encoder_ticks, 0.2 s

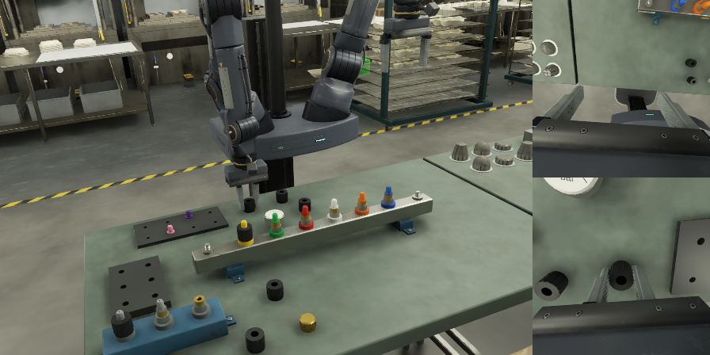R joints -8 44 -24 129 -31 7 22, 328 -241 841, -1 -1 -100, 0 -100 1, 32. L joints -12 7 4 97 -20 82 19, 395 207 1185, 0 0 -100, 0 -100 0, 110. Torso joints 585. Base. Camera 1429 -552 1437, -86 29 -41, 34 94 -7
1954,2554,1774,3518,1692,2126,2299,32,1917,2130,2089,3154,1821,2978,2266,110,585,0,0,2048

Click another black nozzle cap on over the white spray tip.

1951,2529,1778,3524,1693,2146,2296,22,1917,2129,2090,3154,1821,2977,2266,110,586,0,0,2048
